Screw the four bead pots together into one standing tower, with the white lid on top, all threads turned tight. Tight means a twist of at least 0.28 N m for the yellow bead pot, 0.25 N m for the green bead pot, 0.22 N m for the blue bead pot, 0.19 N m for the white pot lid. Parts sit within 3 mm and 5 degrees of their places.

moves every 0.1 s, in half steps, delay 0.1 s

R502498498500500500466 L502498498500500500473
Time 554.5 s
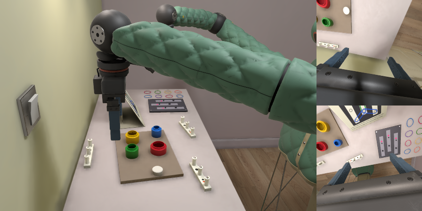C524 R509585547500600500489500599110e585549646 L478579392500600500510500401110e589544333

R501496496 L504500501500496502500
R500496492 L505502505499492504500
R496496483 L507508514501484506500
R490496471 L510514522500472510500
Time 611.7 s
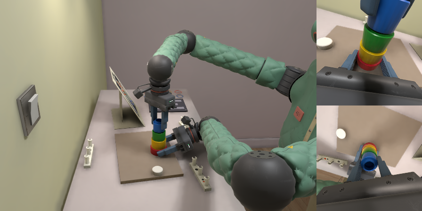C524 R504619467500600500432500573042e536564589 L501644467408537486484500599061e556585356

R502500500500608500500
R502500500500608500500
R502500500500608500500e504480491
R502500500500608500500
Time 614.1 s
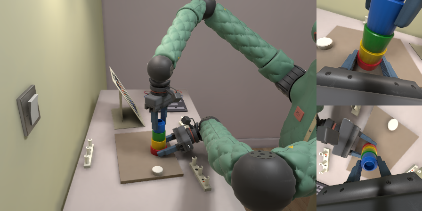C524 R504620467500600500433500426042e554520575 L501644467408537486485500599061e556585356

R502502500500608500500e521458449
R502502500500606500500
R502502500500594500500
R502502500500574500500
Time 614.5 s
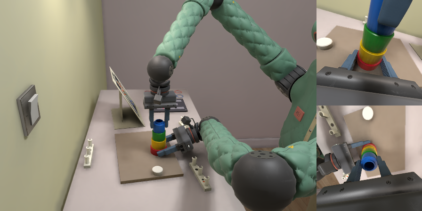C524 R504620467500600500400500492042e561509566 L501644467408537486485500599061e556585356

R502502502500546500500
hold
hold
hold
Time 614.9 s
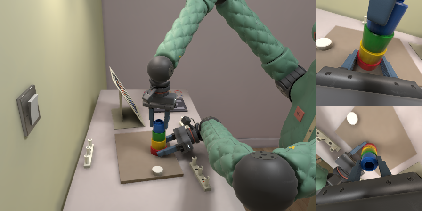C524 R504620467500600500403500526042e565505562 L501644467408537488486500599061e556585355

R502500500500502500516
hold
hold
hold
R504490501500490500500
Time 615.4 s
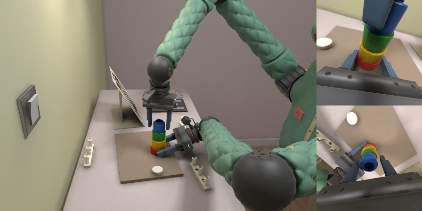C524 R504620467500600500404500526058e565505561 L501644467408537486485500599061e556585356

R504480501500470500500
R502468500500442500500
R501456496500414500500
R500456480500400500500
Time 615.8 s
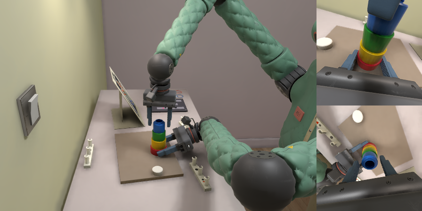C524 R504617467500600500400500505058e563506565 L501644467408537486485500599061e556585356

R501472457500394500500
R502488433500396500500
R502496413500394500500e441562449
R500498406500396502500e444560435
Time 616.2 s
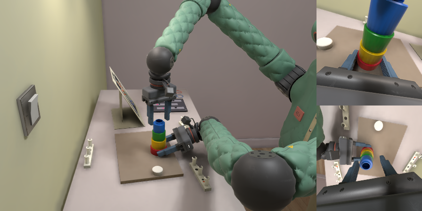C524 R504611459500600500423501436058e555516567 L501644467408537486485500599061e556585356

R502498406498396500500e446562435
R503506421498394500500
R502522443498392500500
R500544471500396502500
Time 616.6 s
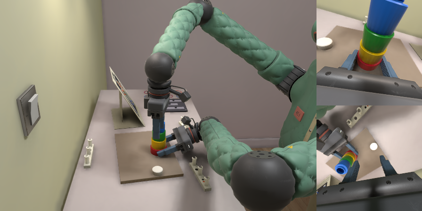C524 R503612440501600500490501401058e546527555 L501644467408537486485500599061e556585356

R502566490500396502500e457582493
R502580498498396500500e457586499
R502586500498394500500e459588501
R502572502500406500500
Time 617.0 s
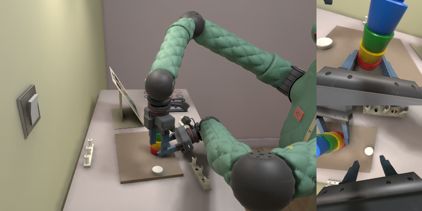C524 R503625435500600500561500421058e537542554 L501644467408537486485500599061e556585356

R503548503500428500500
R502524502500452500500
R502506502
R502500502498496502500
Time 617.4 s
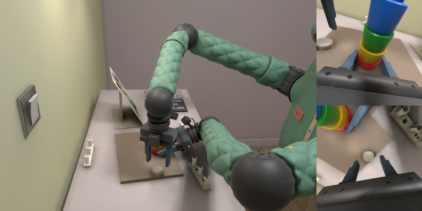C524 R503637435500600501594500465058e533552555 L501644467408537486485500599061e556585356

R502498502
R502498502500500500500
R502504502
R502518502
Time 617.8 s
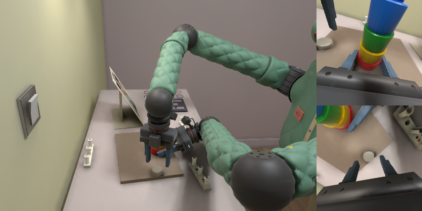C524 R503637435500600500594500467058e533553555 L501644467408537486485500599061e556585356

R501530504
R501534504
R502530502
R502520502
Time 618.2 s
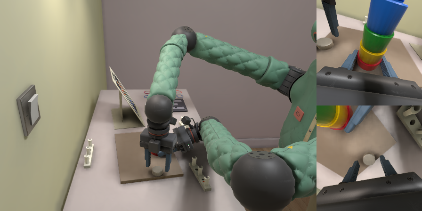C524 R503643436500600500594500467058e532556555 L502644467408537486485500599061e556585356

R502512502
hold
hold
R502496500500500500474
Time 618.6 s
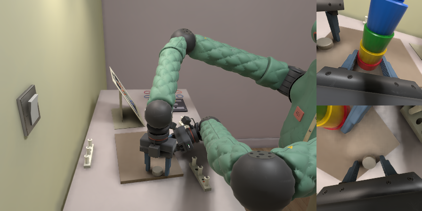C524 R503646436500600500594500467058e531558555 L502644467408537486485500599061e556585356

hold
hold
hold
hold
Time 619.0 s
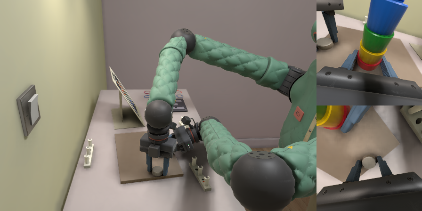C524 R503646436500600500594500467036e531558555 L502644467408537486485500599061e556585356

hold
R502496502500500500494
hold
hold
R502498502
hold
R501498504
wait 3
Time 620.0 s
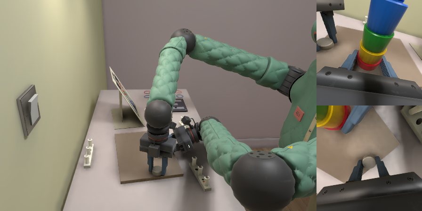C524 R503646436500600500594500467036e531558555 L502644467408537486485500599061e556585356

R502486500500480500500
R502470500500454500500e498508502
R502444502498426500500e499504506
R502422502498408500500e500502508
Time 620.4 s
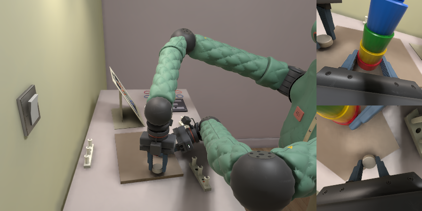C524 R503642436500600500599500488036e531558555 L502644467408537486485500599061e556585356

R502408502500398500500e500502508
R501404504500394500500e501500506
R501402515500394500500e503498515
R501410533500396500500e502502527
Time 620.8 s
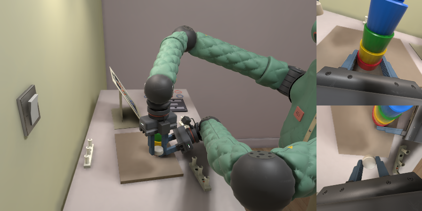C524 R503624437500600500581500559036e532555559 L502644467408537486485500599061e556585356

R504426558500396500500e504510550
R503444580500392500500e505520573
R503470593500394500500e505532581
R503488593500396500500e506540579
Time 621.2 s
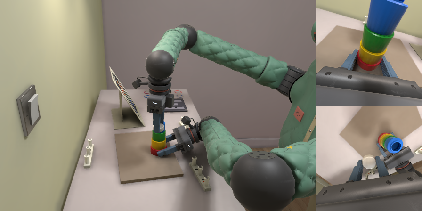C524 R503610450500600500518500598036e534555570 L502644467408537486485500599061e556585356

R504498587500394500500e505544573
R503500570500396500500e504542558
R503502546502394500500e499540535
R504510521502398500500e493540513
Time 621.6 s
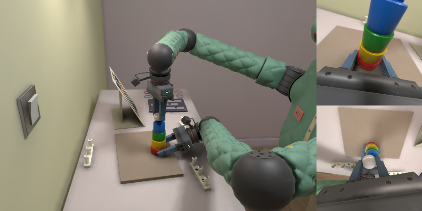C524 R503609466500600499444501583036e536562587 L502644467408537486485500599061e556585356

R503510507502416500500
R502508502500440500500
R502502500500466500500
hold
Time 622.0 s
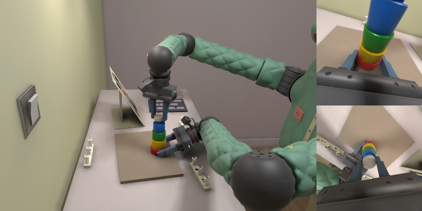C524 R503612468500600500409500542036e535568589 L502644467408537486485500599061e556585356

hold
R502498498
hold
hold
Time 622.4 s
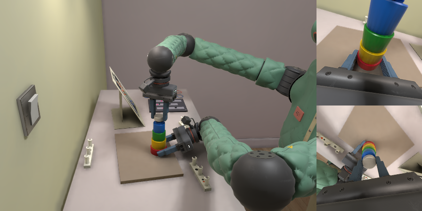C524 R504612468500600500408500540036e535568589 L502644467408537486484500599061e556585356

hold
R502496498
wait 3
R502502498
R504506499
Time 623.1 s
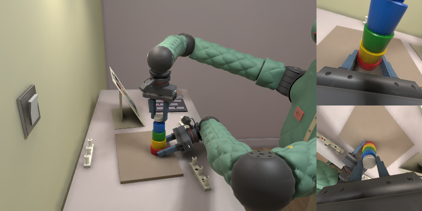C524 R504612467500600500408500540036e535568589 L502644467408537486485500599061e556585356

R504508501
R502506500500508500500
R502502498500546500500e499494494
R502502498500588500500
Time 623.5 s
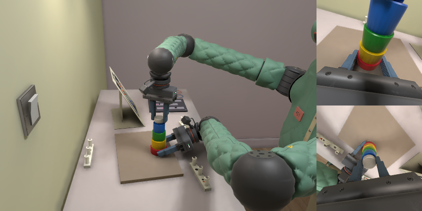C524 R504613467500600500409500542036e535569589 L502644467408537486485500599061e556585356

R504502499500612500500
R502502498500616500500e503482495
R502502498500616500500
R502502498498616500500
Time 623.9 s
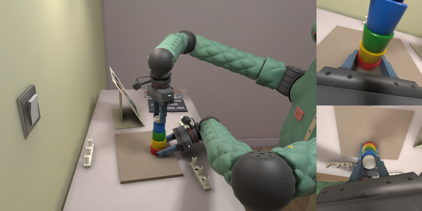C524 R504613467500600500458500591036e536564589 L502644467408537486485500599061e556585356

R502502498498616500500e503484495
R502502498498616500500
R502502498500616500500e504476489
R502502498500616500500
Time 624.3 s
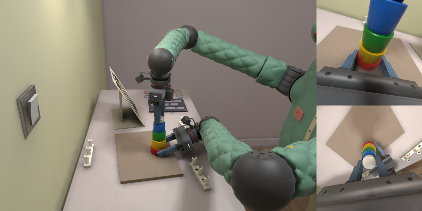C524 R504613467500600500539500592036e538558589 L502644467408537486485500599061e556585356

R500502498498616500500e506476491
R500502498498616500500
R500502498498618500500e506474489
R500502498500616500500
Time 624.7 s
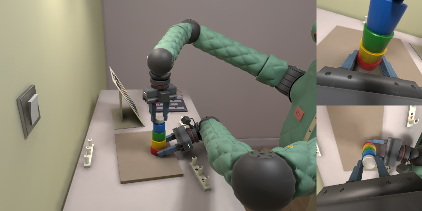C524 R504613467500600500595500533036e540551588 L502644467408537486484500599061e556585356

R500502498500616500500
R502502500500616502500e509470486
R502502500500618500500
R502502500500616500500e512466482
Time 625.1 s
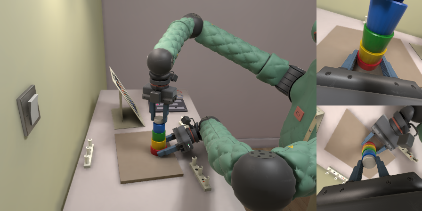C524 R504614467500600500588500452036e543543586 L501644467408537486484500599061e556585356

R502502500500614500500
R502502500500616500500
R502502500500618500500e513464476
R502502500500616500500
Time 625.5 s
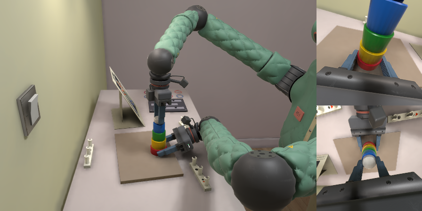C524 R504614467500600500523500403036e547535584 L502644467408537486485500599061e556585356

R502502500500614500500e516460471
R502502500500616500500
R502502500500616500500
R502502500500614500500e520458463
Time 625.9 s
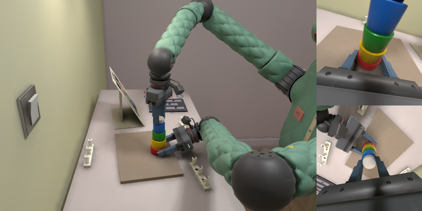C524 R504614467500600500443500418036e552524579 L502644467408537486485500599061e556585356

R502502500500614500500
R504502501500610500500
R504502501500572500500
hold
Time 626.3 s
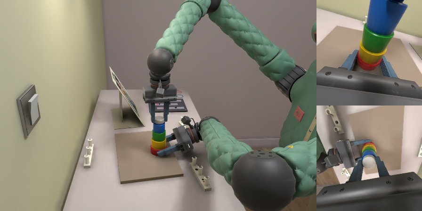C524 R504614467500600500401500484036e559513572 L502644467408537486485500599061e556585356

R502502500
hold
R502502500500500500510
hold
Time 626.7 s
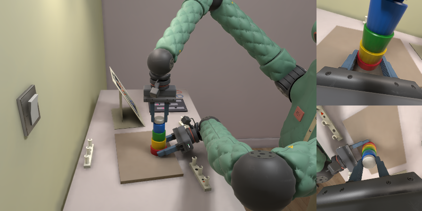C524 R504614467500600500400500496036e560512571 L502644467408537486485500599061e556585356

hold
hold
R502496500500492500500
R504496501500452500500
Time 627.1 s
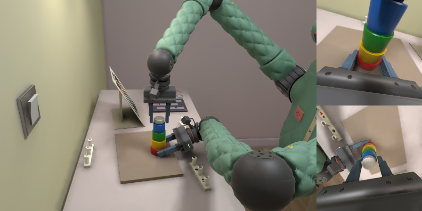C524 R504615467500600500400500497046e560512571 L501644467408537486485500599061e556585356

R502496500498410500500
R502498502498390500500e459562530
R502498502500388500500
R504498501500386502500
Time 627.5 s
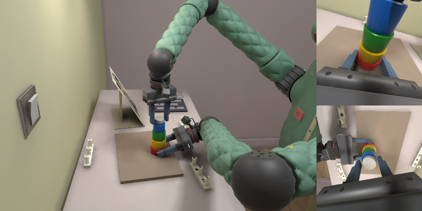C524 R504614467500600500416500446046e555519576 L502644467408537486485500599061e556585356

R502498500500384502500
R502498502500384500500e466560517
R502496500500384500500
R502496500500386500500e471554510
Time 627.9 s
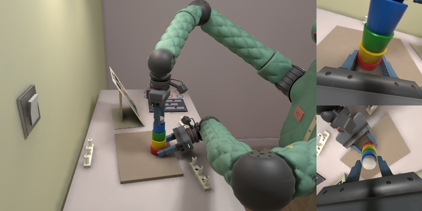C524 R504614467500600500483500401046e549530582 L502644467408537486485500599061e556585356

R502498500500388500500
R502498500500386500500e474552507
R502498500500384500500
R502498500500386500500e477548503
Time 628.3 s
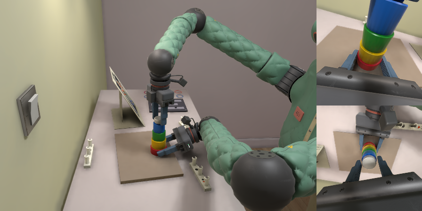C524 R504614467500600500562500421046e545539585 L502644467408537486485500599061e556585356

R502498500500388500500
R502498498500388500500e479546502
R502498500500384500500
R502496500500384500500e482544500
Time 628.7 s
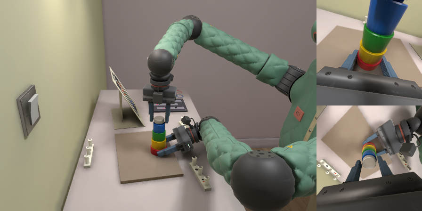C524 R504614467500600500600500492046e542548587 L502644467408537486484500599061e556585356

R502498500500386500500
R504498501500388500500e484542499
R502498500500386500500
R502496500500384500500e486538497
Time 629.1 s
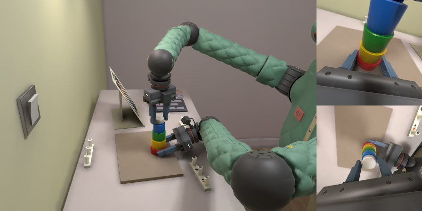C524 R504614467500600500573500569046e539555589 L502644467408537486484500599061e556585356

R502498500500386500500
R502498500500386500500e487536495
R502498500500384500500
R502496498500386500500e487534493
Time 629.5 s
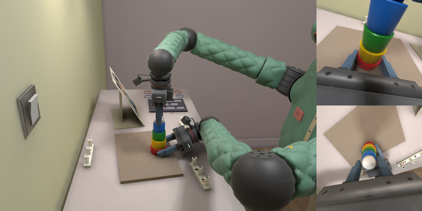C524 R504614468500600500498500600046e537562589 L502644467408537486485500599061e556585356

R502498500500384500500
R502496500500384500500e489532494
R502498500500392500500
R502498498500430500500
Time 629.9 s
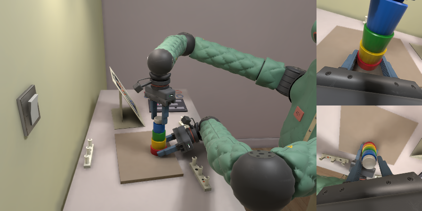C524 R504614468500600500425500566046e535568589 L502644467408537486485500599061e556585356

R502498498500472500500
hold
R502496500500500502486
R502498500
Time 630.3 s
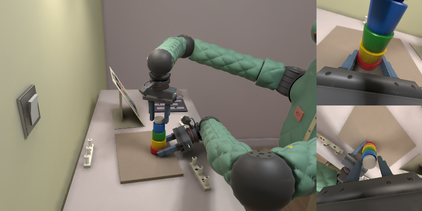C524 R504614467500600500408501539046e535570589 L501644467408537486485500599061e556585356

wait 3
R502498500500500500495
hold
hold
R502498500502544500500e499494494
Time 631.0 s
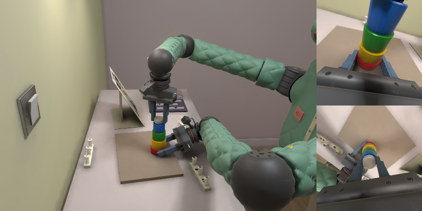C524 R504614467500600499408500539036e535570589 L501644467408537486485500599061e556585356

R502498500502588500500
R502500500500610500500e503480495
R502500500500608500500
R502500500500608500500
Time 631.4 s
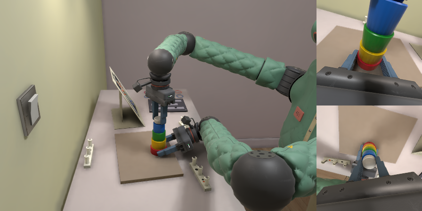C524 R504614467500600500446500584036e536566589 L501644467408537486485500599061e556585356

R502500500500608498500e502482490
R502500500500608498500
R504500501500608500500
R504500501500606500500e504480493
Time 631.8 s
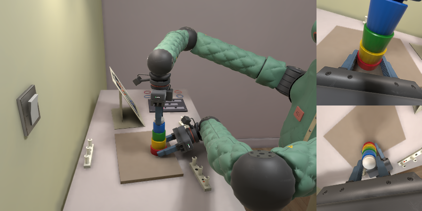C524 R504614467500600500522500598036e537561589 L501644467408537486485500599061e556585356

R502500500500608500500
R502500500500610498500
R502500500500610500500e504478489
R502500500500606500500
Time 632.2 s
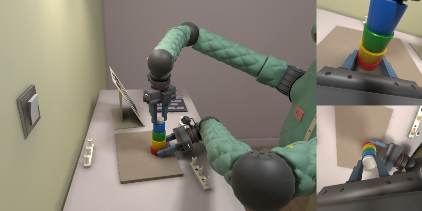C524 R504614467500600500584500554036e539555589 L502644467408537486485500599061e556585356

R504500501500606500500e506476489
R502500500500608500500
R502500500500608500500e507474485
R502500500500610500500
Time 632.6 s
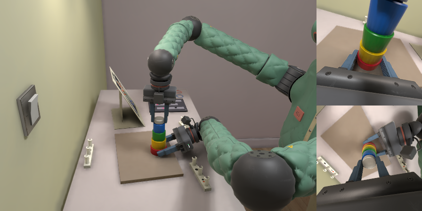C524 R504614467500600500598500479036e542548587 L502644467408537486485500599061e556585356

R502500500500608500500e507472485
R502500500500606500500
R502500498500608500500e510470482
R502500498500608500500
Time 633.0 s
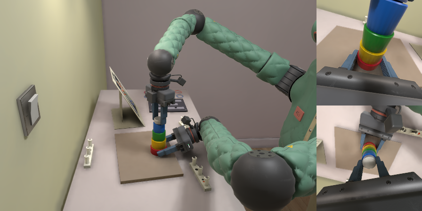C524 R504615467500600500555500416036e545540586 L502644467408537486485500599061e556585356

R502500500500608500500e510468480
R502500500498608500500
R502502500500608500500e514464474
R502502498500608500500
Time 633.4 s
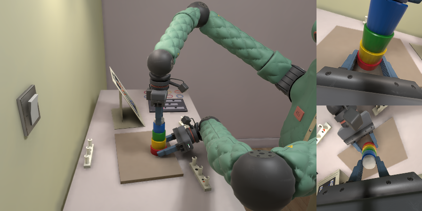C524 R504615468500600500479500402036e548532583 L502644467408537486485500599061e556585356

R502502498500606500500
R502502500500610500500
R502502500500604500500e518462465
R502502500500592500500
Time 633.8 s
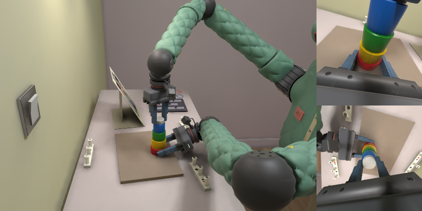C524 R504615467500600500416500445036e553522578 L502644467408537486485500599061e556585356

R502502500500574500500
R502500500500546500500
R502500500500518500500
hold
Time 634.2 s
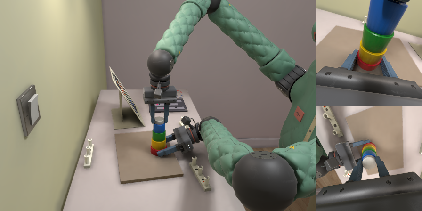C524 R504615467500600500401500484036e558515573 L502644467408537487486500599061e556585355

hold
R502500500500502500527 L500500500500496500526
hold
hold
hold
